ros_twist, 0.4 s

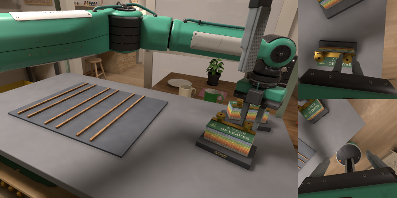R 498 -61 335, 0 0 -100, 0 -100 0, 110. L 760 97 107, 0 0 -100, 24 -97 0, 25. Base. Camera 269 -131 387, 48 77 -43, 86 -51 4

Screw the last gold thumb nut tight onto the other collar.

right_twist: {linear: {x: 0.000, y: -0.001, z: 0.000}, angular: {x: 0.00, y: 0.00, z: 0.00}}
right_gripper: {position: 0.110}
left_twist: {linear: {x: 0.001, y: 0.001, z: 0.000}, angular: {x: -0.01, y: 0.00, z: -1.99}}
left_gripper: {position: 0.015}
cmd_vel: {linear: {x: 0.000, y: 0.000}, angular: {z: 0.000}}
